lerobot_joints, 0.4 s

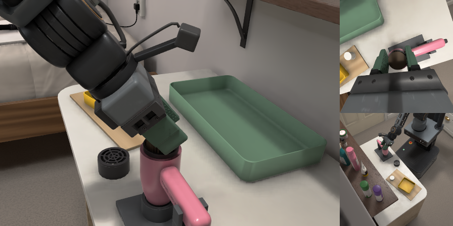R joints 1 15 123 -74 18 -85, 535 -60 165, 57 -30 -76, -47 -88 0, 41. Torso joints 378. Camera 291 -350 403, 57 66 -49, 78 -63 5
{"j1.pos": 0.6, "j2.pos": 15.0, "j3.pos": 123.0, "j4.pos": -73.7, "j5.pos": 18.1, "j6.pos": -85.0, "grip.pos": 43, "t1.pos": 377.6}

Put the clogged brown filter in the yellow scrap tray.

{"j1.pos": 0.1, "j2.pos": 12.4, "j3.pos": 121.2, "j4.pos": -61.6, "j5.pos": 19.9, "j6.pos": -97.7, "grip.pos": 40, "t1.pos": 377.6}
